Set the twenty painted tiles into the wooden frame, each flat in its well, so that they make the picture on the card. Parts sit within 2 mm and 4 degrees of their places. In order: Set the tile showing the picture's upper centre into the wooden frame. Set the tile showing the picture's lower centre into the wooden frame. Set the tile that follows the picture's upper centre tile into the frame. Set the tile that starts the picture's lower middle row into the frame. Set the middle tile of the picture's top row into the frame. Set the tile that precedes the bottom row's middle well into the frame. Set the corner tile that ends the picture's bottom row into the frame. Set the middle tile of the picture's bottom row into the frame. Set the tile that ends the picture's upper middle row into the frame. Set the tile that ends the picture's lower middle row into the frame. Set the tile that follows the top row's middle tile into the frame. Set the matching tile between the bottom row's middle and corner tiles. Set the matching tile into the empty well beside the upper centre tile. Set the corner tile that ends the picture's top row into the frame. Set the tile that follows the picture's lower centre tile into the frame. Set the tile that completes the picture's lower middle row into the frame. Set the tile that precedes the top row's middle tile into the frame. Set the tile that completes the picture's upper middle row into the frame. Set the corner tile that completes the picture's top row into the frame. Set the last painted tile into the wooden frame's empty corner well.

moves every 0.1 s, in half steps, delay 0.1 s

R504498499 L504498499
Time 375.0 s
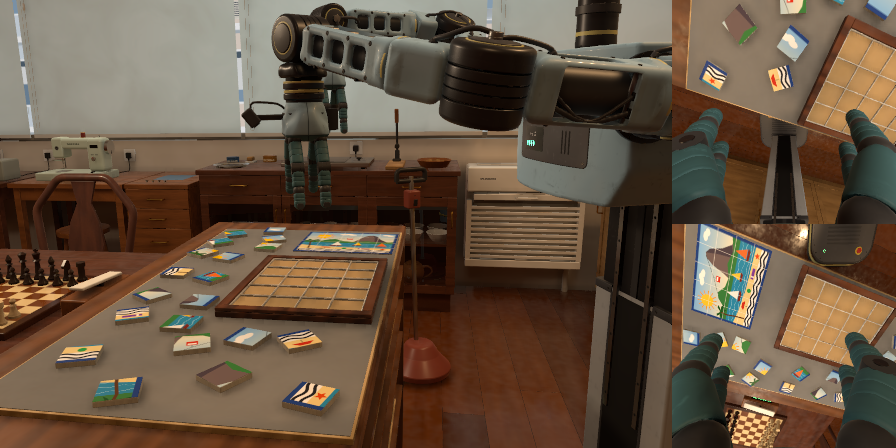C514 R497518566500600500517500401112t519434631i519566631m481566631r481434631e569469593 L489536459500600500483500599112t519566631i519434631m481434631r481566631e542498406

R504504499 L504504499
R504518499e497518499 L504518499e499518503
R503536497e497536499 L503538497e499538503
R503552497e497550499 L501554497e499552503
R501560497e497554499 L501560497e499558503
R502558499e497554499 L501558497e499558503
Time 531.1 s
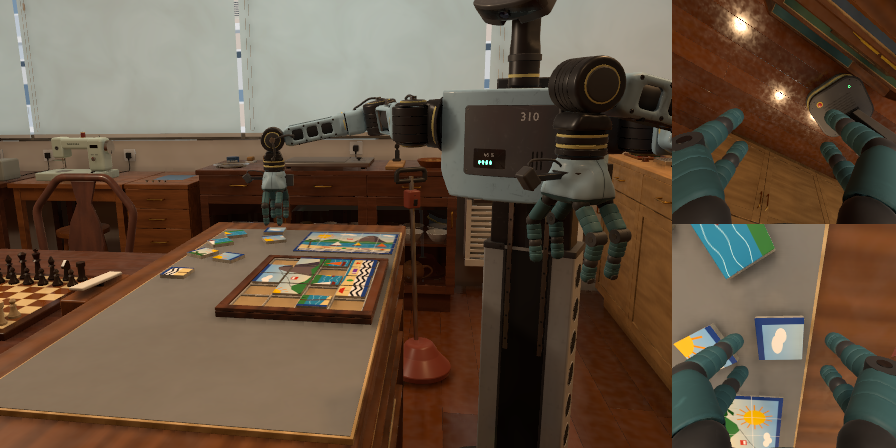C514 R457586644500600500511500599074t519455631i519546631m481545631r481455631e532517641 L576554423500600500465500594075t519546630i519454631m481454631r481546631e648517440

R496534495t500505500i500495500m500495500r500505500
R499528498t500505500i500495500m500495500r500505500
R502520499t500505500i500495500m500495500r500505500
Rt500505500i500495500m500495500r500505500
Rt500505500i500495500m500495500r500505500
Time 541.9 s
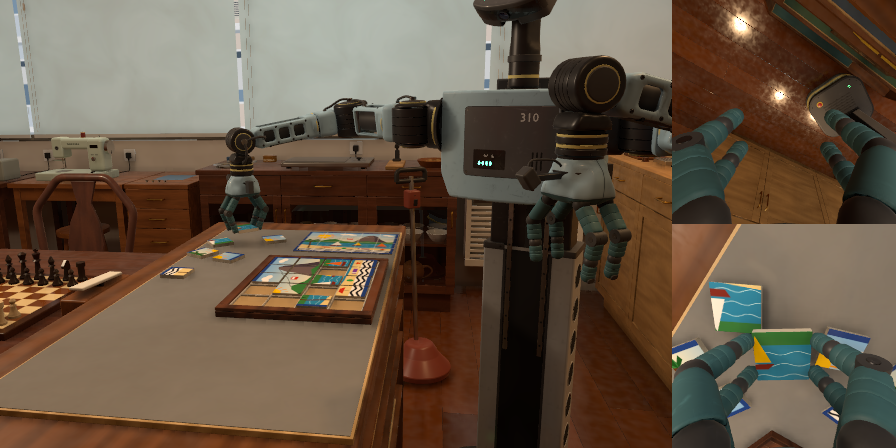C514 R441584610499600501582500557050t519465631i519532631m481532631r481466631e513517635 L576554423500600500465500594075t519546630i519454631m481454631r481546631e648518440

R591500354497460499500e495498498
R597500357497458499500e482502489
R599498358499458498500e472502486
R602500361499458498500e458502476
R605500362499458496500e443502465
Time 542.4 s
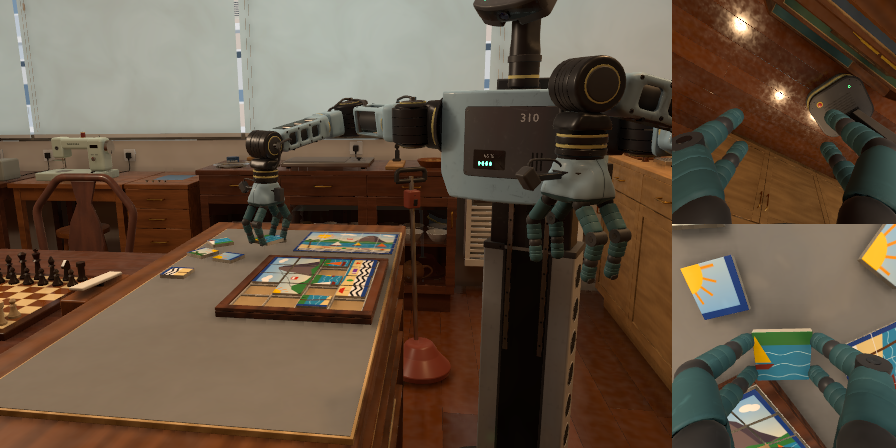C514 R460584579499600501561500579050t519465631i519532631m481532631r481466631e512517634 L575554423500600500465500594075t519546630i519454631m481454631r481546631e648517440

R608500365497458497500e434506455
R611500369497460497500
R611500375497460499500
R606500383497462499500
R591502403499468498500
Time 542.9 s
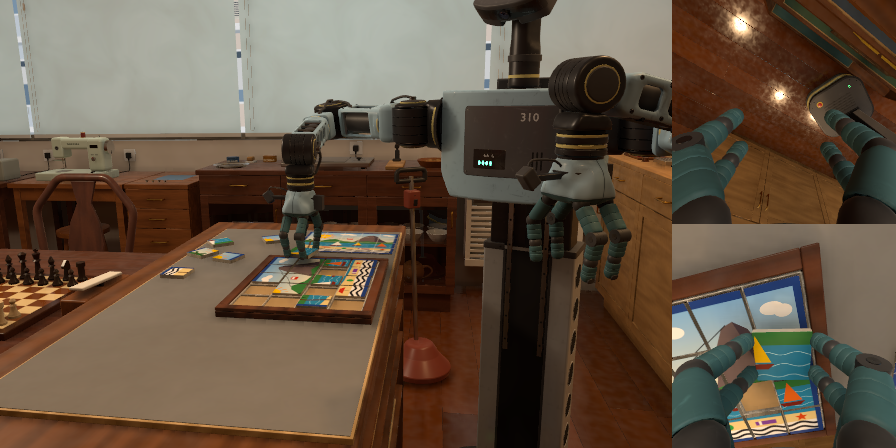C514 R483584550499600501535500594050t519465631i519532631m481532631r481466631e498518624 L576554423500600500465500594075t519546630i519454631m481454631r481546631e648517440

R572502427499476498500
R546502455499486498500
R524500477497492499500
hold
R504498499
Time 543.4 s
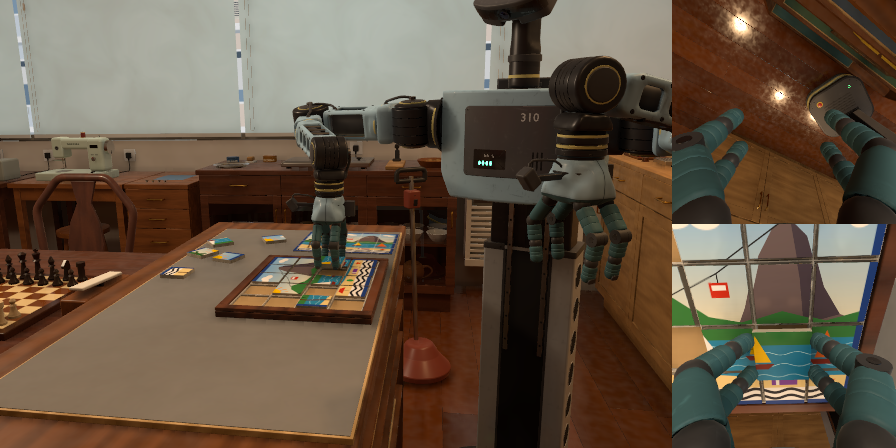C514 R496585535499600501519499598050t519465631i519532631m481532631r481466631e486519610 L576555423500600500465500594075t519546630i519454631m481454631r481546631e648517440

hold
hold
R503504501
R503510503500502500500
R506514504
R504514505
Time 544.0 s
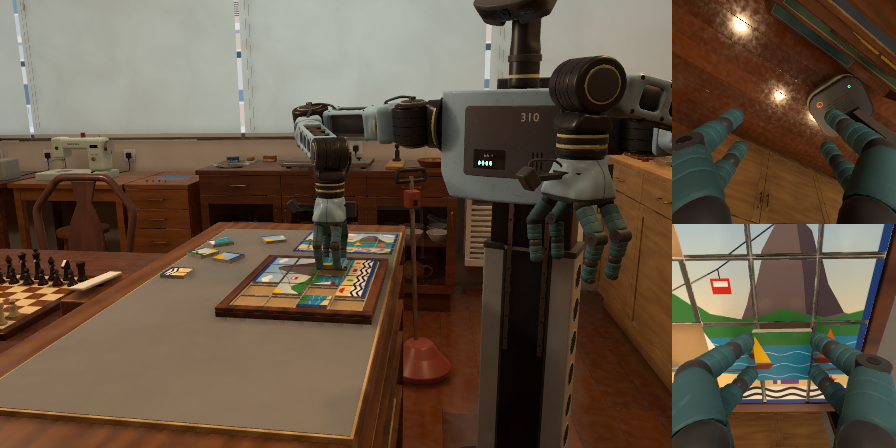C514 R497585535500600500518500598050t519465631i519532631m481532631r481466631e486519610 L576554423500600500465500594075t519546630i519454631m481454631r481546631e648517440

R503512503
R503508501
R503504501
hold
hold
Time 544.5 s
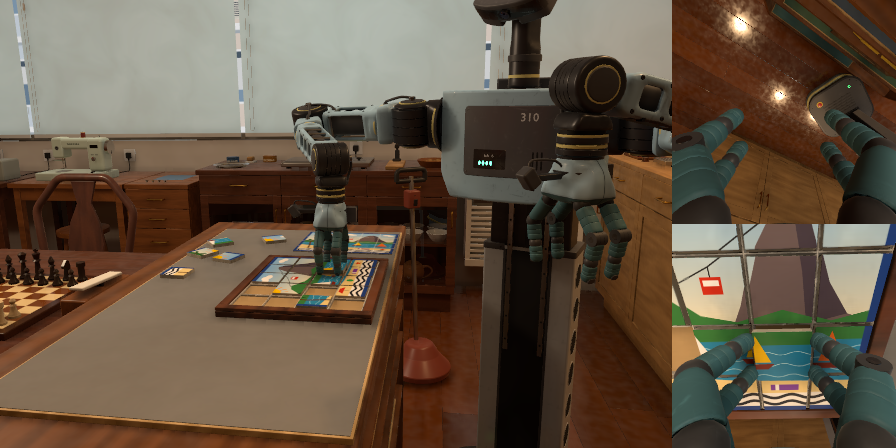C514 R497588535500600500519500598050t519465631i519532631m481532631r481466631e486519610 L576554423500600500465500594075t519546630i519454631m481454631r481546631e648517440

hold
Rt500506499i500490498m500490498r500511498
Rt500499500i500499500m500499500r500499500
Rt500498500i500502500m500502500r500498500
Rt500498500i500502500m500502500r500498500
Ri500502500m500502500r500499500
hold
Ri500503500m500502500
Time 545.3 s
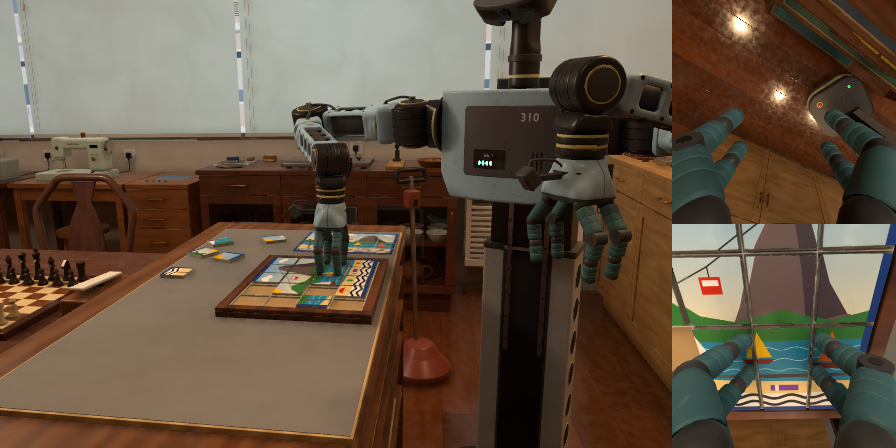C514 R497588535500600500519500598056t519463631i519534631m481535631r481463631e486519610 L576554423500600500465500594075t519546630i519454631m481454631r481546631e648517440

Rm500502500
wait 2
R503494501t500491500i500510500m500510500r500491500
R501488502i500509500
R493482511500498500500
R481478524500494500500t500498500
R456478551500488500500
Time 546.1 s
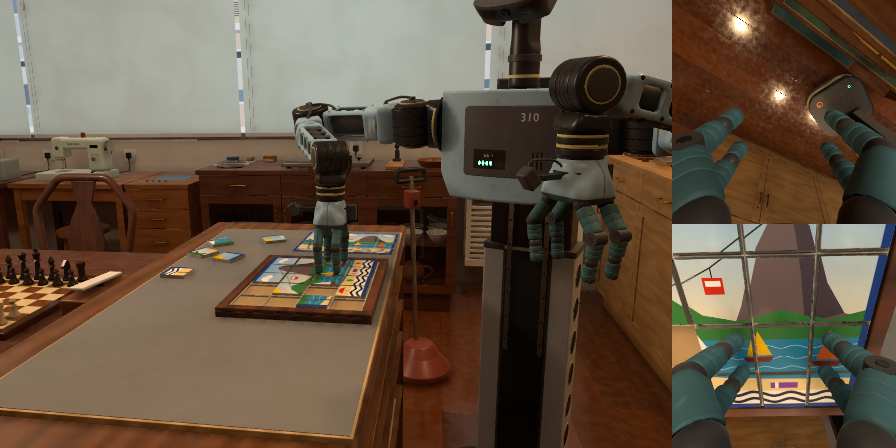C514 R497587535500600500519500598074t519454631i519544631m481544631r481455631e487519610 L576554423500600500465500594075t519546630i519454631m481454631r481546631e648517440

R433482576500482500500e557494573
R410490601500478500500e573500583
R397496614500474500500
R390498623500470500500
R387498626500470500500
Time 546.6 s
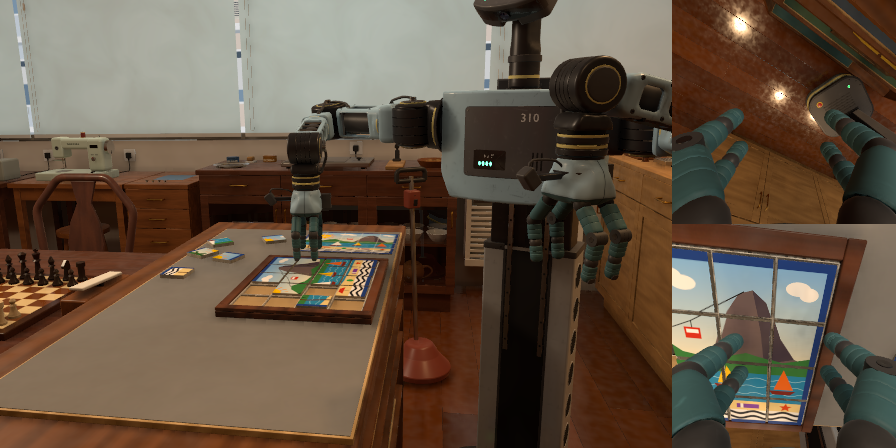C514 R482583551500600499506501600075t519454631i519545631m481546631r481454631e500518625 L576554423500600500465500594075t519546630i519454631m481454631r481546631e648518440

R385498626501470502500e545498531
R385498626501470502500e530500519
R387500626503470503500e513502508
R387500626503470503500e497502499
R385500626503470503500e487504492
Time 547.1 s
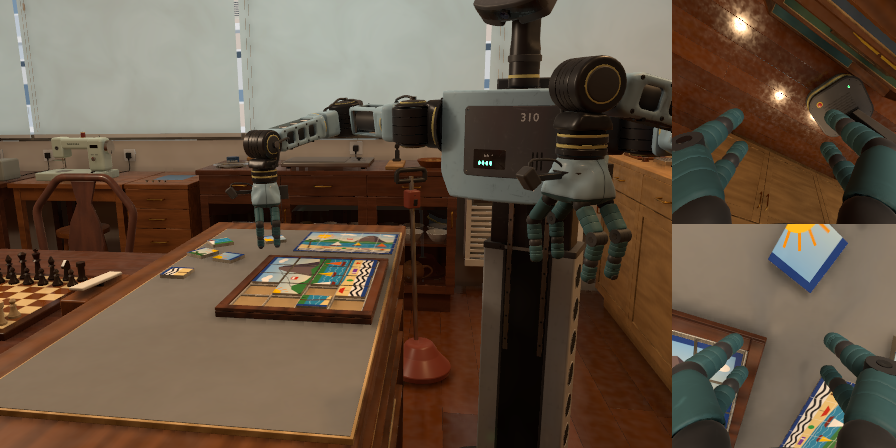C514 R457583578501600499483501599075t519454631i519545631m481546631r481454631e509517633 L576554423500600500465500594075t519546630i519454631m481454631r481546631e648518440

R387502626501470502500e473502482
R390504623501470502500e459504474
R396506616501472504500e450506466
R412506596503476503500e452506464
R434506572503482503500e457506462
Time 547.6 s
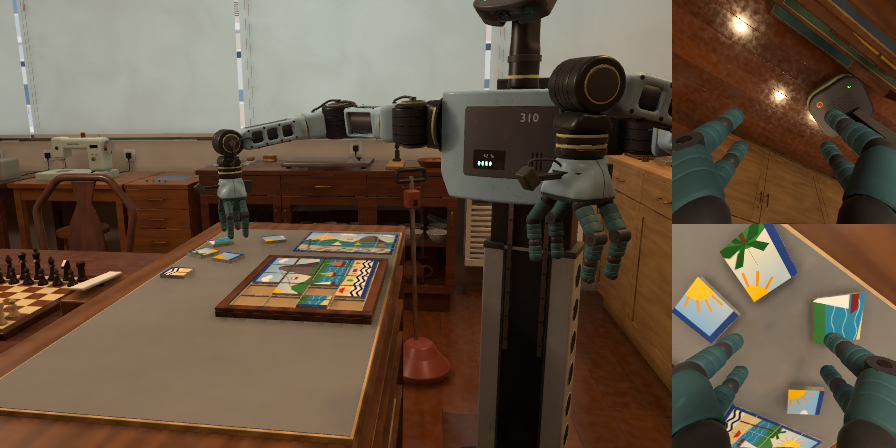C514 R432584605502600499462502592075t519454631i519545631m481546631r481454631e503518629 L575554423500600500465500594075t519546630i519454631m481454631r481546631e648518440

R460504543503488503500
R480504522
hold
R499500503
hold
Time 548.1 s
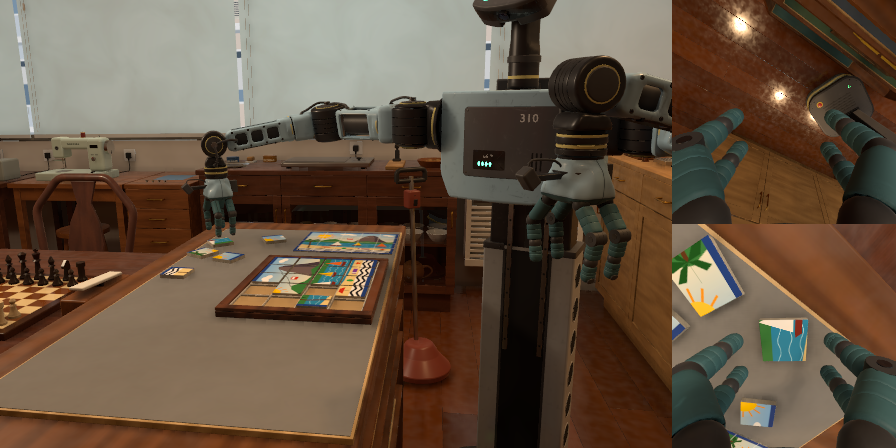C514 R423586615501600500454501589075t519454631i519545631m481546631r481454631e498519624 L575554423500600500465500594075t519546630i519454631m481454631r481546631e648518440

hold
hold
R501510497t500506500i500494500m500494500r500506500
R501522497
R501532497499498503500t500506500r500506500
R502534499t500506500i500495500m500495500r500506500
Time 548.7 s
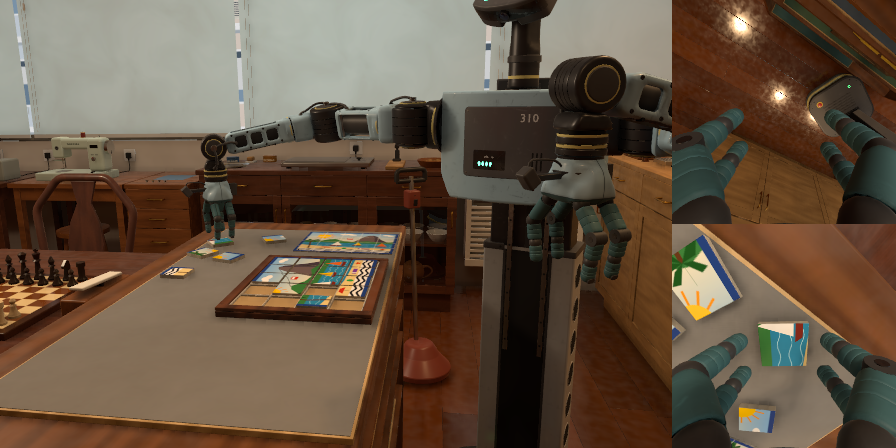C514 R422588614500600500454500589066t519459631i519541631m481542631r481459631e497519623 L576554423500600500465500594075t519546630i519454631m481454631r481546631e648518440

R502526499t500505500i500495500m500495500r500506500
R502518499t500505500i500495500m500495500r500505500
Rt500505500i500495500m500495500r500505500
Rt500505500i500495500m500495500r500505500
R504500501t500500501i500500501m500495500r500505500
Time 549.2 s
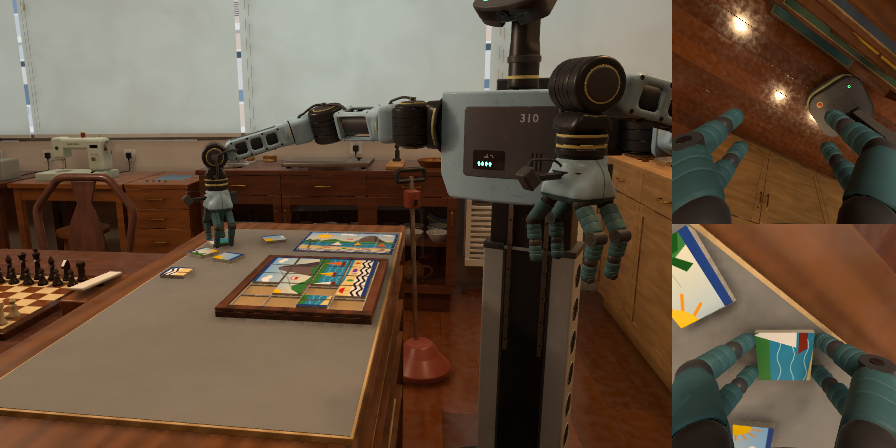C514 R422593614500600500453500588054t519466631i519536631m481536631r481465631e497519623 L576554423500600500465500594075t519546630i519454631m481454631r481546631e648518440

Rt500503500i500495500
Rt500508499i500486498m500488498r500512498
Rt500514497i500478495m500480496r500519496
Rt500514497i500478495m500479496r500520496
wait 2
R503488501
R504478499500502500500
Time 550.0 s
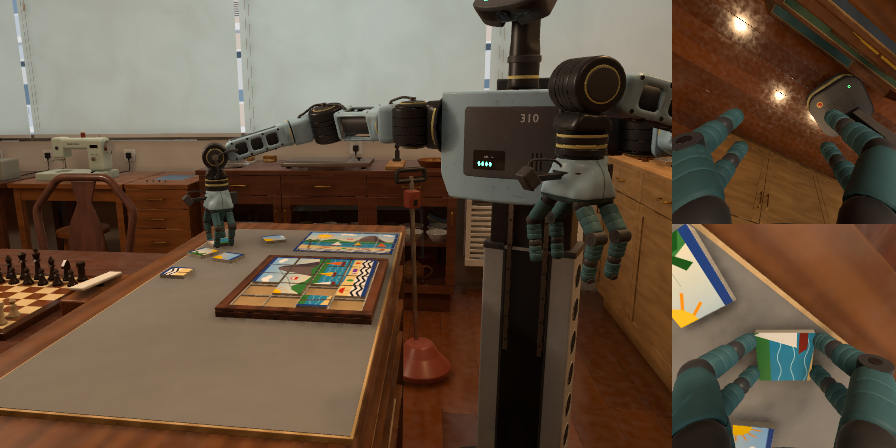C514 R422593614500600500453500588050t519468631i519534631m481534631r481467631e497519623 L575554423500600500465500594075t519546630i519454631m481454631r481546631e648518440

R507464491500506500500
R517454477500512500500
R532454453500528500500e522494520
R547462429500542500500e523498524
R562476404500556500500e524498519
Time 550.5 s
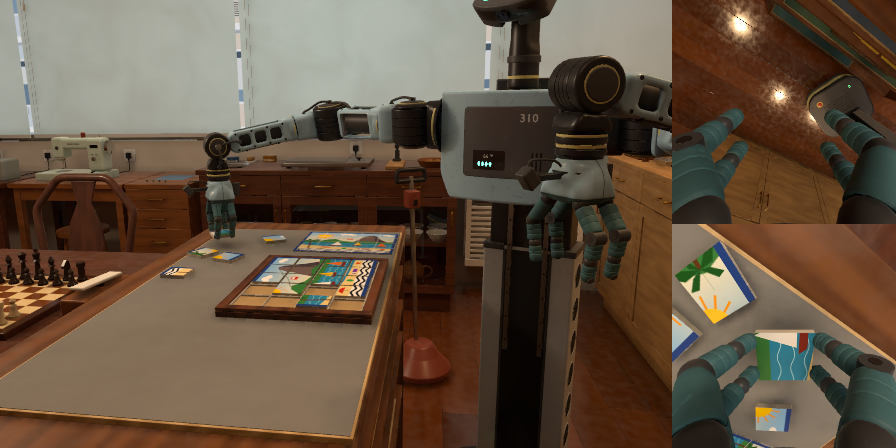C514 R426586609499600500463500593050t519468631i519534631m481534631r481467631e499518625 L575554423500600500465500594075t519546630i519454631m481454631r481546631e648518440

R572488390500564500500e517498513
R578496382499570498500e509498507
R579498380499572498500e499498498
R580500377497572499500e489500491
R580500377497572499500e482500485
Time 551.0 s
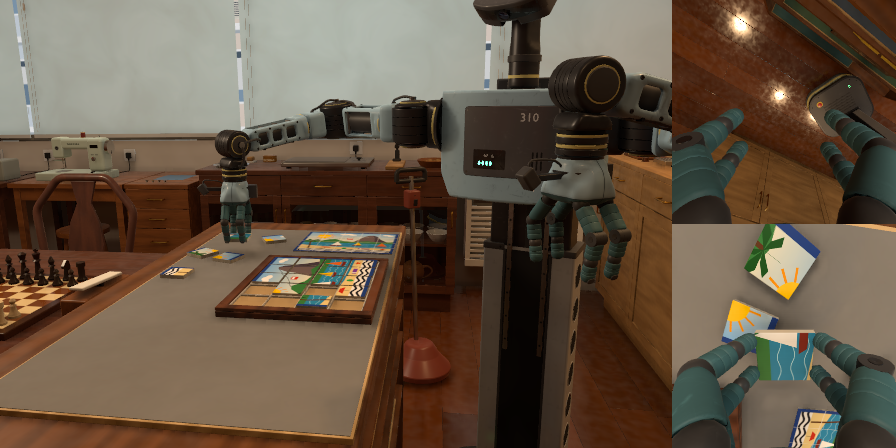C514 R440584585499600501510499599050t519468631i519534631m481534631r481467631e503518628 L576554423500600500465500594075t519546630i519454631m481454631r481546631e648518440

R580500377497572499500e476502481
R580498377497572499500e465504472
R580498377497572499500
R580498377499572498500
R581500379499572498500
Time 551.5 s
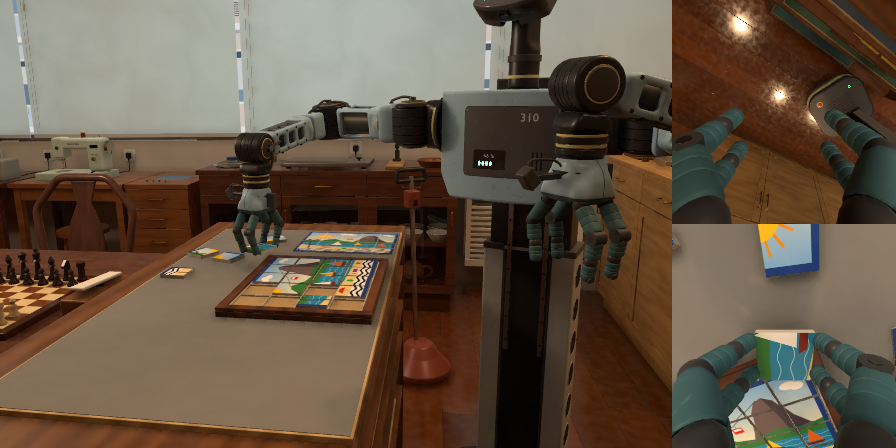C514 R457584559499600501560500580050t519468631i519534631m481534631r481467631e498518624 L575554423500600500465500594075t519546630i519454631m481454631r481546631e648518440

R581500379500572500500
R581500379498572501500
R581500379498572501500
R580500377497572499500
R579500380497572499500
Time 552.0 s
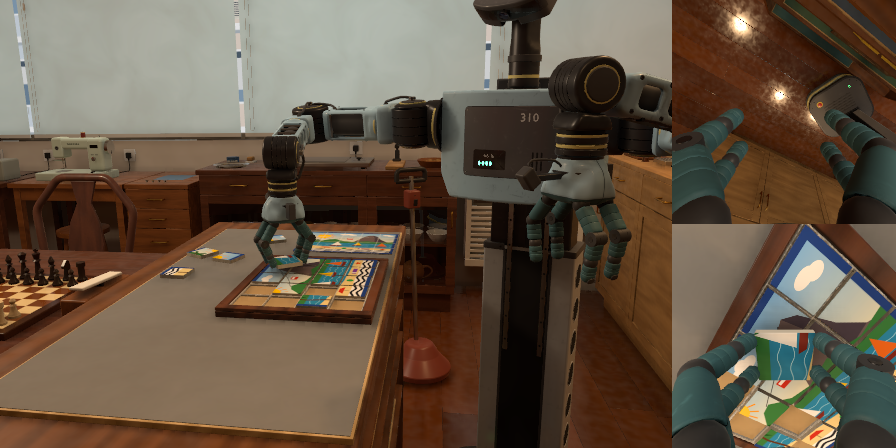C514 R474584533499600501592500538050t519468631i519534631m481534631r481467631e486519610 L576554423500600500465500594075t519546630i519454631m481454631r481546631e648517440

R578500382497570499500
R574500390498566501500e464504383
R561500407500556500500
R547500429500542500500
R530500458497526499500
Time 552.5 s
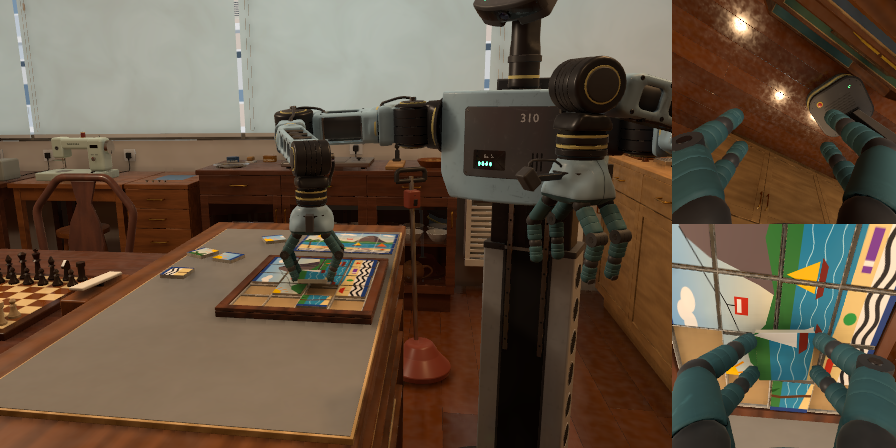C514 R489585509500600501600501491050t519468631i519534631m481534631r481467631e477521586 L576555423500600500465500594075t519546630i519454631m481454631r481546631e648518440

R516500480497514499500
hold
hold
hold
hold
hold
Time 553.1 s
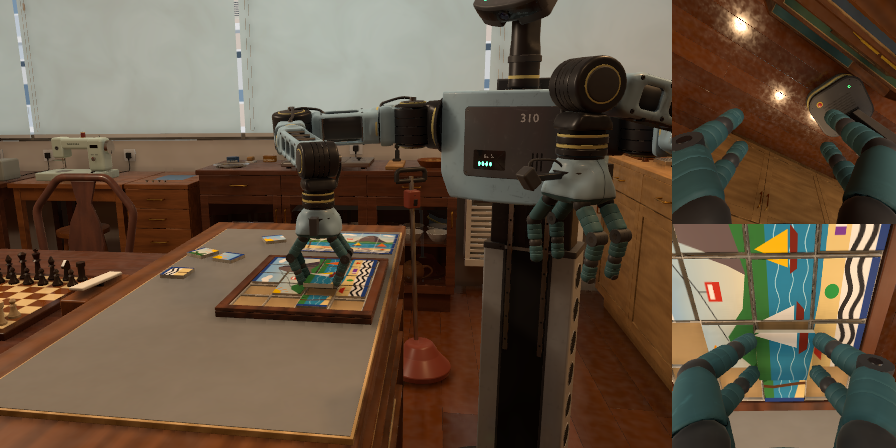C514 R492585505500600501598500482050t519468631i519534631m481534631r481467631e476521579 L576554423500600500465500594075t519546630i519454631m481454631r481546631e648518440

R503502501
R503508503498498501500
R501512504
R501514504
R501510502
R503508501
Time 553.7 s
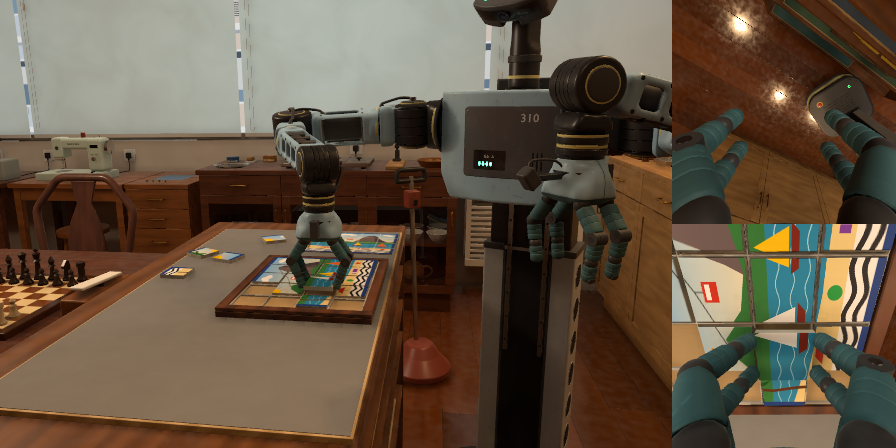C514 R492587505500600500599500483050t519468631i519534631m481534631r481467631e477521580 L576554423500600500465500594075t519546630i519454631m481454631r481546631e648518440

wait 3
Rt500510498i500484497m500485497r500515497
Rt500503499i500495499m500495499r500505499
Rt500499500i500501500m500501500r500499500
Rt500497500i500503500m500503500r500497500
Rt500497500r500497500
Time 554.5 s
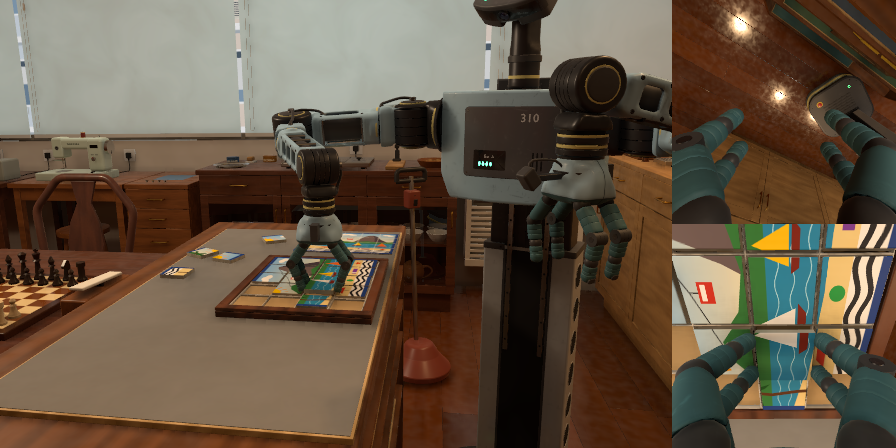C514 R492588505500600500599500483053t519466631i519536631m481536631r481466631e477522580 L576554423500600500465500594075t519546630i519454631m481454631r481546631e648518440

Ri500502500
Rt500498500i500501500
Ri500499500
Ri500499500
hold
hold
Rt500491500i500509500m500509500r500490500
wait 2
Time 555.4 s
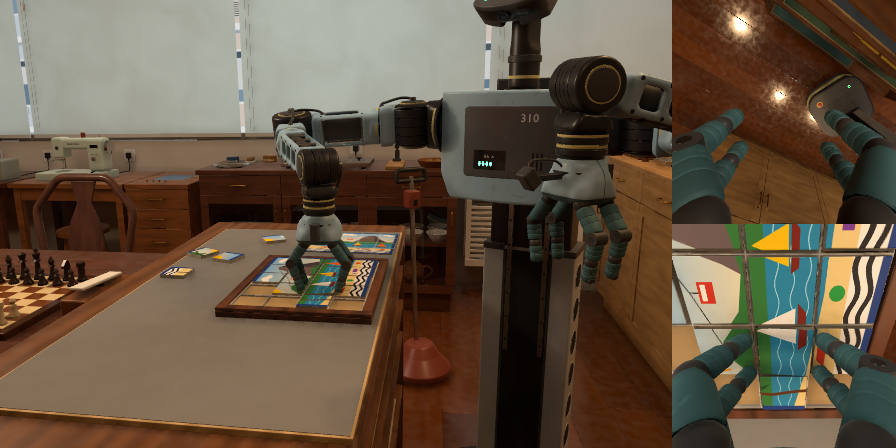C514 R492588505500600500599500483061t519461631i519538631m481538631r481462631e477522580 L576554423500600500465500594075t519546630i519454631m481454631r481546631e648518440

Rt500497500r500496500
hold
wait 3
R497500503501500502500
R491500503
R489500504
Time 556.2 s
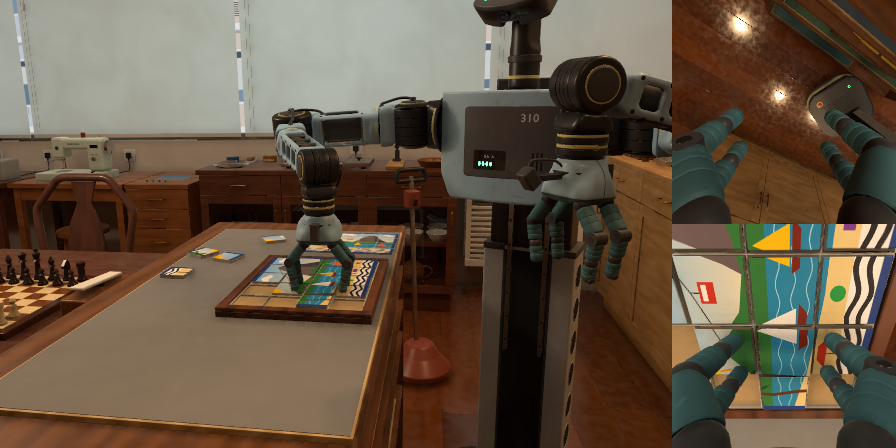C514 R491588505500600500599500483075t519454631i519546631m481546631r481454631e477522580 L576554423500600500465500594075t519546630i519454631m481454631r481546631e648518440

R491500503
R493498504
R493498504
R492498503
R494500502
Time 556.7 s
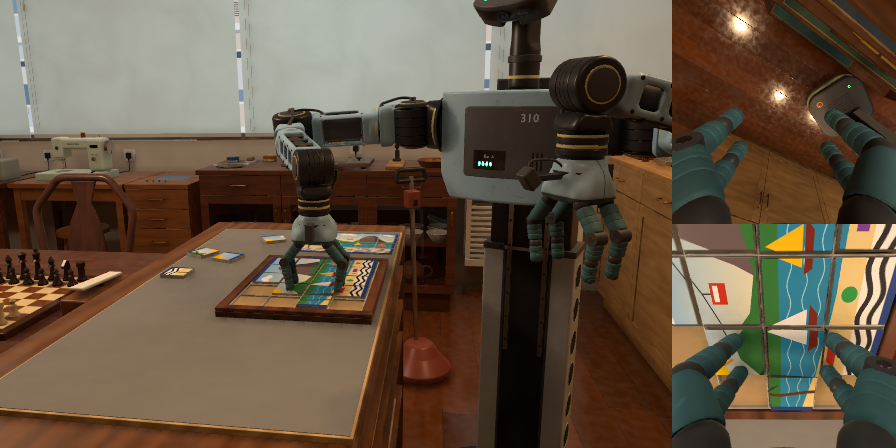C514 R489588506500600500599500483076t519454631i519546631m481546631r481454631e477522581 L576554423500600500465500594075t519546630i519454631m481454631r481546631e648518440

R496500501
hold
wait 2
R503494501
R501488504
R498480513
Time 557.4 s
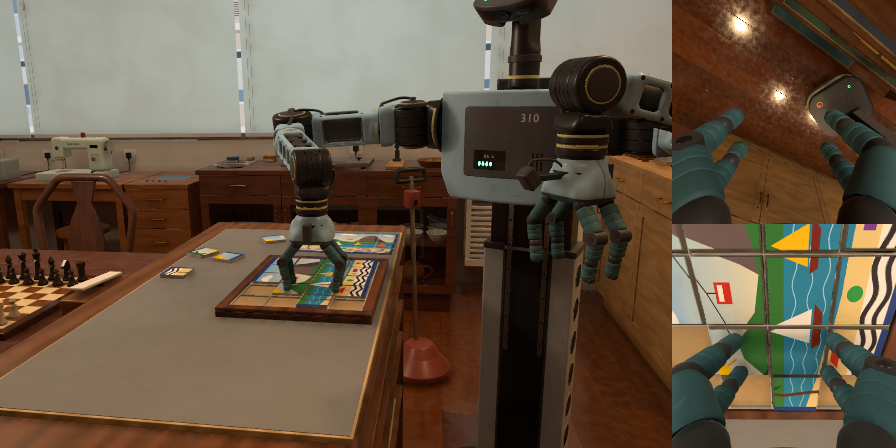C514 R488588506499600500599501483076t519454631i519546631m481546631r481454631e477522581 L576554423500600500465500594075t519546630i519454631m481454631r481546631e648518440

R493476530499498498500
R485476562499494498500
R478482594500488500500
R469488625500484500500
R465494645500482500500
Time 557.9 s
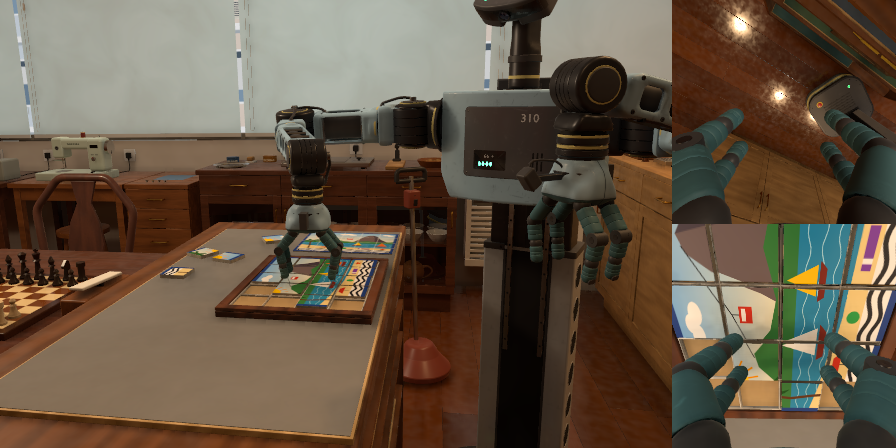C514 R486584515500600500599500486076t519454631i519546631m481546631r481454631e478520591 L576555423500600500465500594075t519546630i519454631m481454631r481546631e648518440

R462498655502482499500
R461500657502482499500
R461500657503480501500e599492620
R461500657503480501500
R461498657503480501500
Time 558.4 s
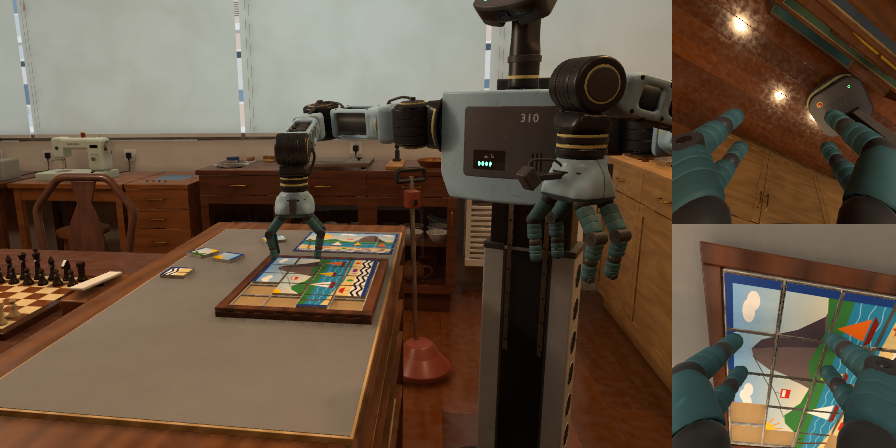C514 R477583547500600499600500500076t519454631i519546631m481546631r481454631e495518621 L576554423500600500465500594075t519546630i519454631m481454631r481546631e648518440

R462498659502482499500
R462498659502482499500e605490559
R460500660503482501500e593496544
R460500660503480501500e578496530
R460502660503480501500e567494523
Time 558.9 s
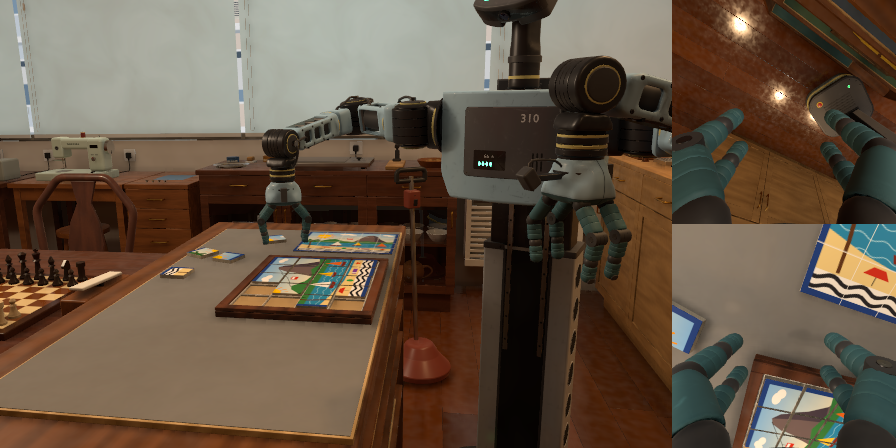C514 R468583580500600499599500514076t519454631i519546631m481546631r481454631e519516637 L576555423500600500465500594075t519546630i519454631m481454631r481546631e648518440

R462506655503482501500e547496513
R464506648503482501500e535500509
R470508622503486501500
R478508594503488501500
R487506560
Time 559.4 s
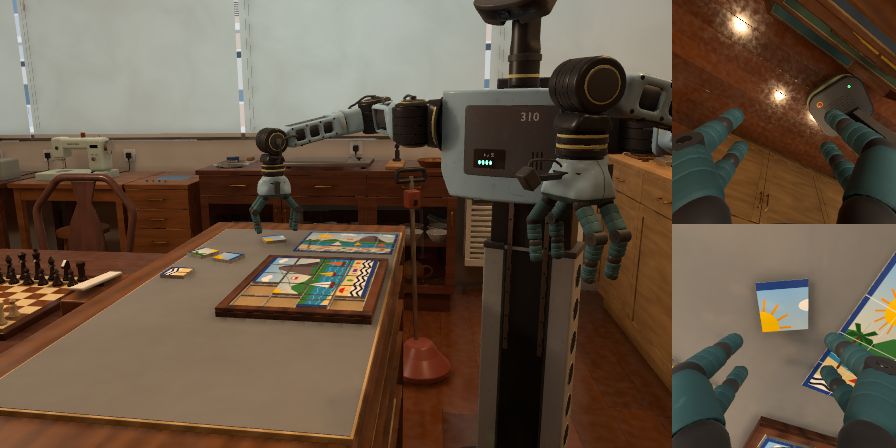C514 R460584612500600499596500527076t519454631i519546631m481546631r481454631e529516641 L576554423500600500465500594075t519546630i519454631m481454631r481546631e648517440

R494504532
hold
hold
R503498501500500500500
hold
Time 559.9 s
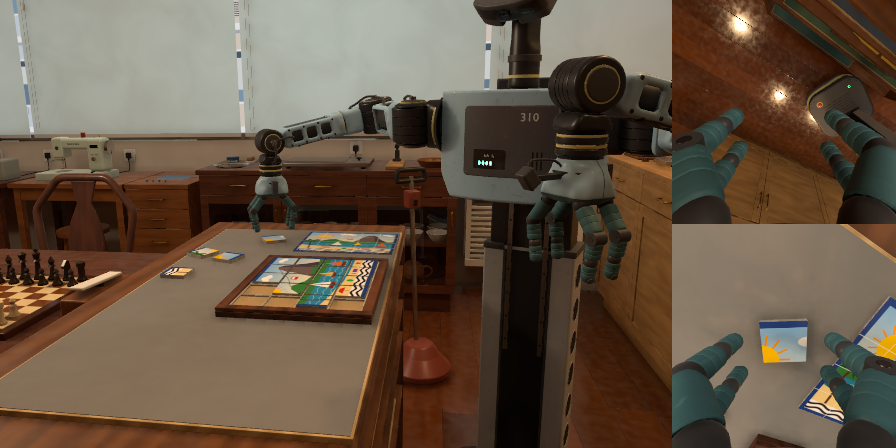C514 R457586620500600500595500530076t519454631i519546631m481546631r481454631e530516641 L576554423500600500465500594075t519546630i519454631m481454631r481546631e648517440

hold
R503512501500498500500t500506500i500495500m500494500r500506500
R503524501501496502500
R503534501t500506500i500495500m500494500
R503536501500496500500t500506500i500495500m500494500r500506500
R503528501t500505500i500495500m500494500r500505500e498514501
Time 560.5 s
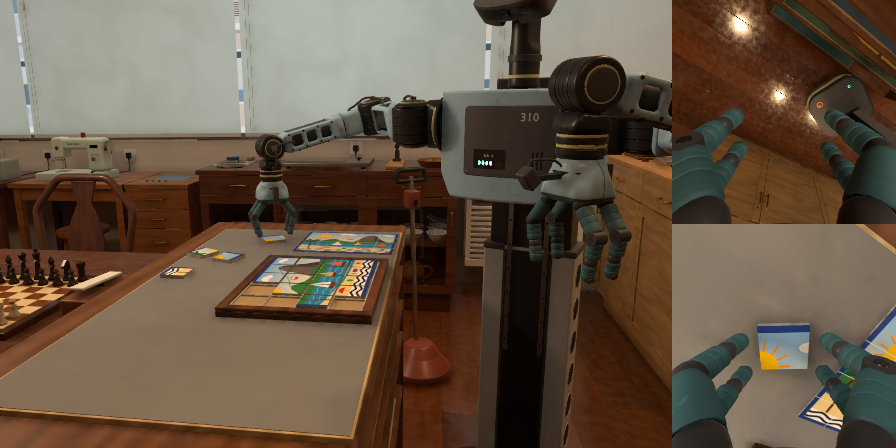C514 R457590620500600500595500531065t519460631i519541631m481540631r481459631e529516641 L576554423500600500465500594075t519546630i519454631m481454631r481546631e648517440

R504520501500498500500t500505500i500495500m500495500r500505500e500510500
R503510501t500505500i500495500m500495500r500505500e503508501
Rt500505500i500495500m500495500r500505500
R502500499t500499500i500495500m500499500r500505500
Rt500502500m500496500
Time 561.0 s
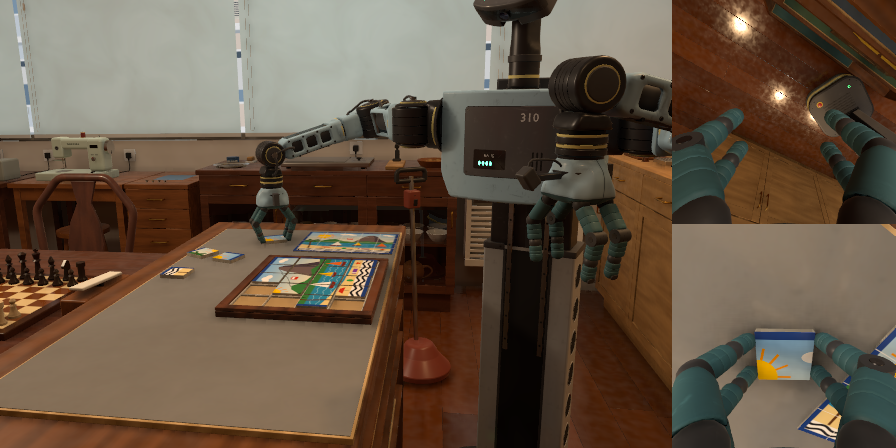C514 R458593620500600500595500533053t519466631i519536631m481535631r481465631e529518641 L576554423500600500465500594075t519546630i519454631m481454631r481546631e648518440

Rt500508499i500488498m500488498r500512498
Rt500514497i500481496m500480496r500519496
Rt500514498i500479496m500479496r500521496
Rt500513498
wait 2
R503490501
R504478499
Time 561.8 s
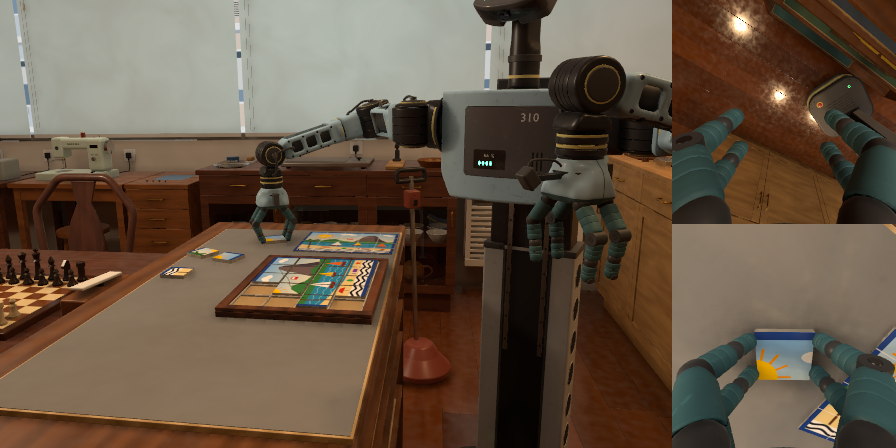C514 R458593620500600500595500533050t519467631i519534631m481533631r481467631e528518640 L576554423500600500465500594075t519546630i519454631m481454631r481546631e648518440

R504464488500496500500
R504454469500492500500
R505454435500482500500
R505462399500472500500e472494493
R507476366498462501500e453502487
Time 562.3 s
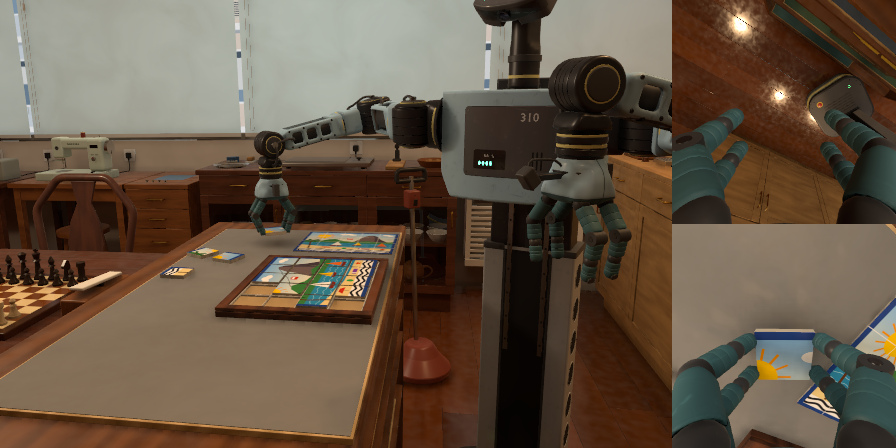C514 R458586613500600500592500539050t519467631i519534631m481533631r481467631e528516640 L576554423500600500465500594075t519546630i519454631m481454631r481546631e648518440

R507488348498456501500e430506475
R507494337498454501500e417504467
R510498332498452501500e401510454
R511498329498452501500e394510439
R509498330498452501500e390512428
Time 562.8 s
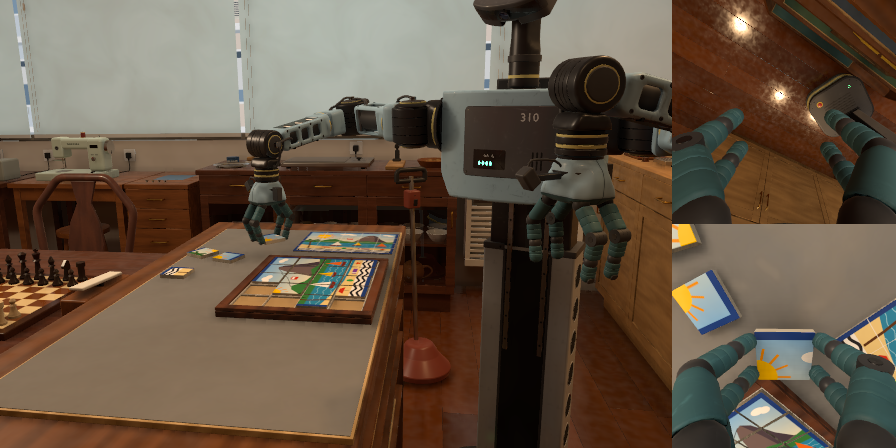C514 R459584579500600500575500567050t519467631i519534631m481533631r481467631e514516635 L575554423500600500465500594075t519546630i519454631m481454631r481546631e648518440

R509498330498452501500
R509498330498454501500
R509498330498454501500
R509498330498454501500
R508498334498454501500
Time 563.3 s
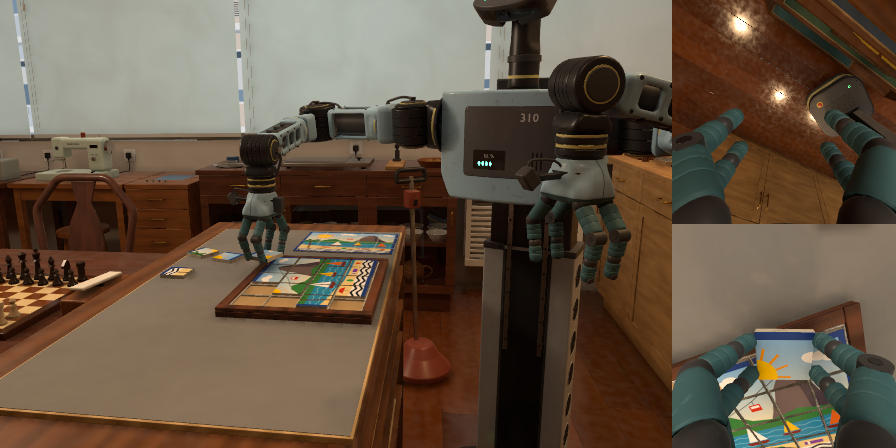C514 R460584542500600500547500588050t519467631i519534631m481533631r481467631e490518616 L575554423500600500465500594075t519546630i519454631m481454631r481546631e648518440

R509500342498456501500
R507500368498462501500
R508500400498472501500e472502406
R504498439498482501500
R502498470
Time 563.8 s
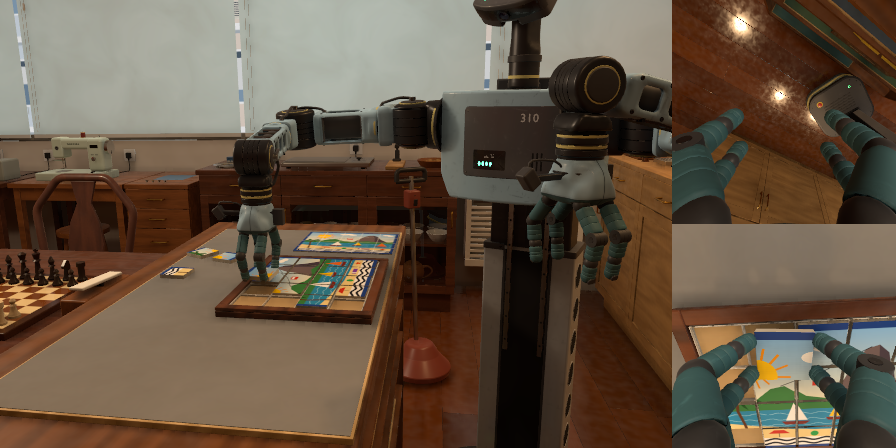C514 R462584513500600500521500598050t519467631i519534631m481533631r481467631e478521589 L575555423500600500465500594075t519546630i519454631m481454631r481546631e648518440

hold
hold
hold
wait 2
R501504502500498500500
R500512500
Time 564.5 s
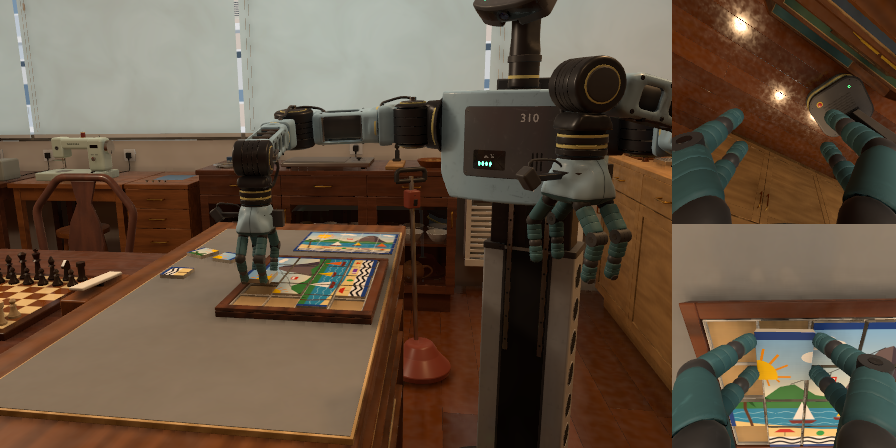C514 R462584511500600500518500598050t519467631i519534631m481533631r481467631e477520586 L576554423500600500465500594075t519546630i519454631m481454631r481546631e648518440

R500516500500496500500
R502518499
R503514501
R503508501
R503504501
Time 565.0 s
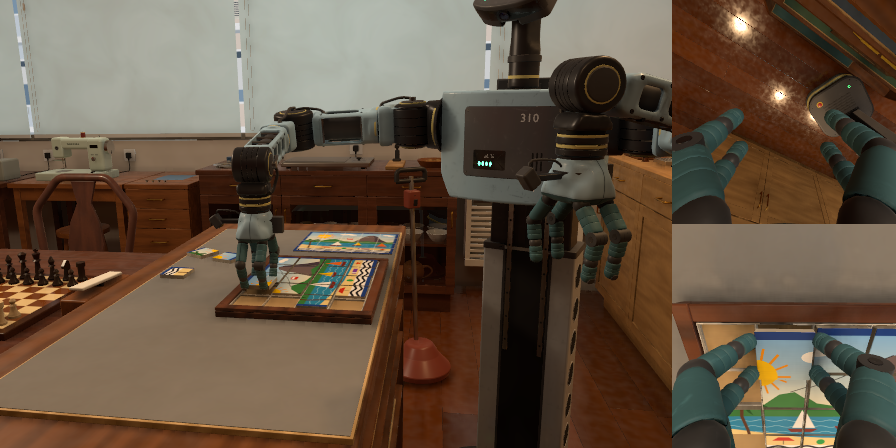C514 R462587510500600500516500599050t519467631i519534631m481533631r481467631e477521585 L576554423500600500465500594075t519546630i519454631m481454631r481546631e648518440

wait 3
Rt500510498i500485497m500484497r500515497
Rt500503499i500495499m500495499r500505499
Rt500499500i500501500m500501500r500499500
Rt500497500i500503500m500503500r500497500
hold
Rt500498500
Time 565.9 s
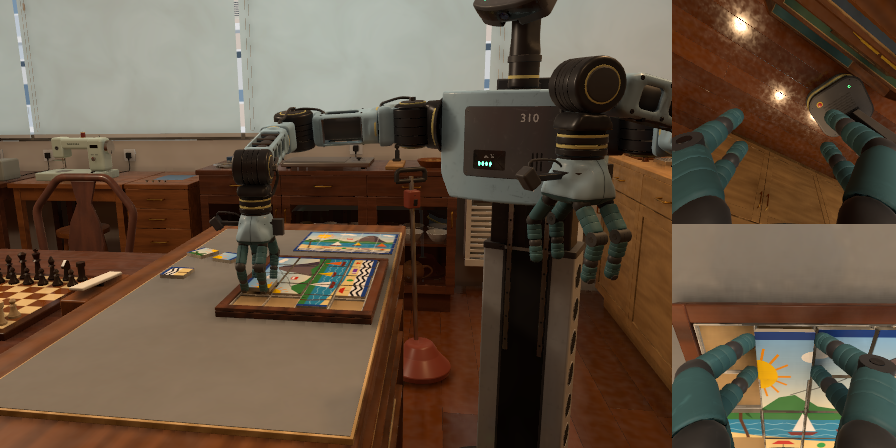C514 R462588510500600500516500599054t519466631i519536631m481535631r481465631e477521585 L576554423500600500465500594075t519546630i519454631m481454631r481546631e648518440

hold
Rm500501500
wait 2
R503494501t500490500i500509500m500510500r500490500
R501488504501500502500
R496480512501502502500m500508500
R486476526500504500500t500497500
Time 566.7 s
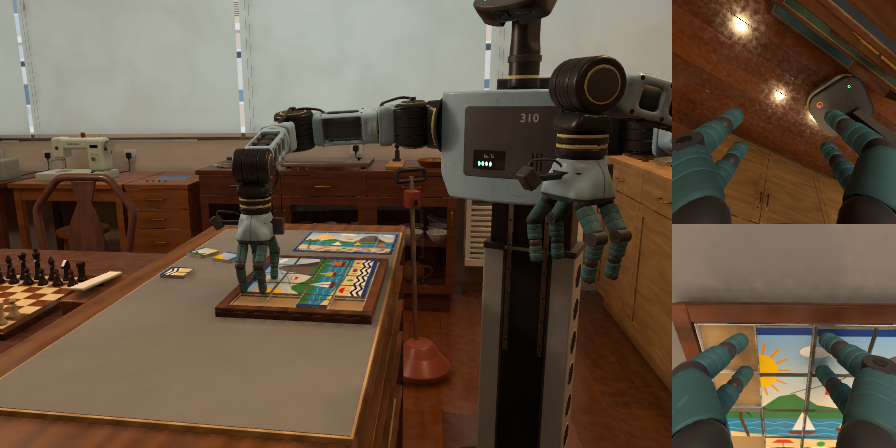C514 R462587511500600500516500599070t519457631i519543631m481543631r481458631e477521585 L576554423500600500465500594075t519546630i519454631m481454631r481546631e648518440

R471478557500510500500
R453482586500516500500
R437488613500522500500
R429492630500524500500
R423496639500526500500
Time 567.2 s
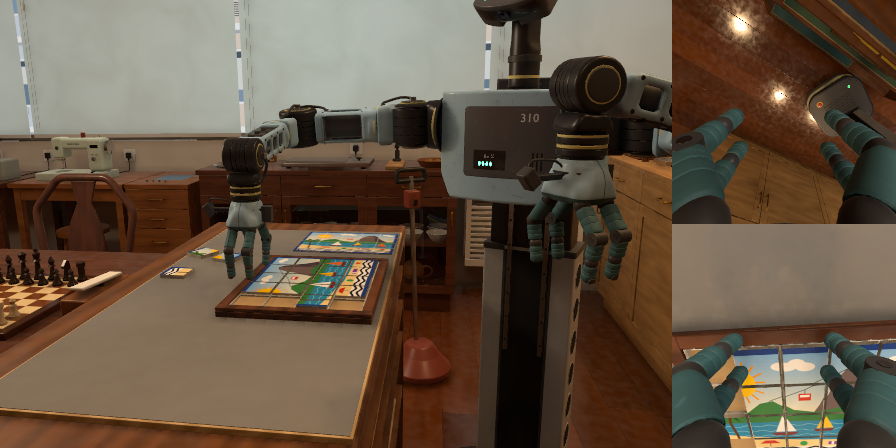C514 R454584523500600500524500597076t519454631i519546631m481546631r481454631e480520596 L576554423500600500465500594075t519546630i519454631m481454631r481546631e648518440

R422498641501526502500
R422498641503526501500
R422498643503526501500
R422498643502526499500
R424502641500526500500
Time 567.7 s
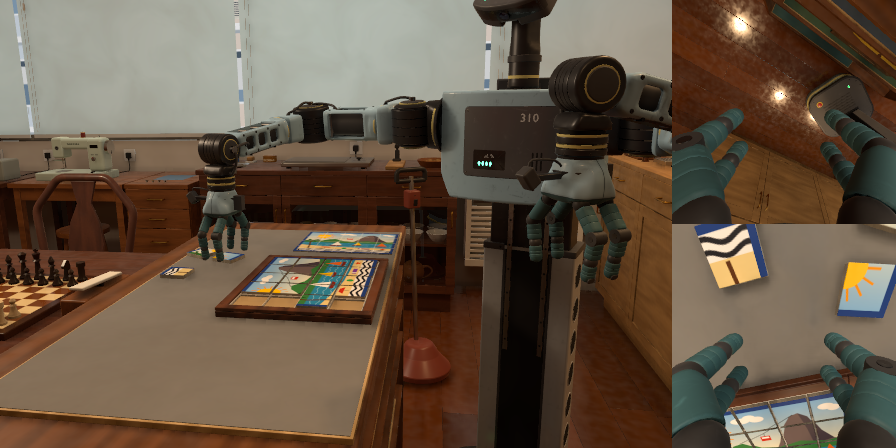C514 R436583553500600500543500590076t519454631i519546631m481546631r481454631e487518611 L576554423500600500465500594075t519546630i519454631m481454631r481546631e648518440

R425504638501526502500
R429504630501524502500
R440506609503520501500
R456506581503516501500
R475506549
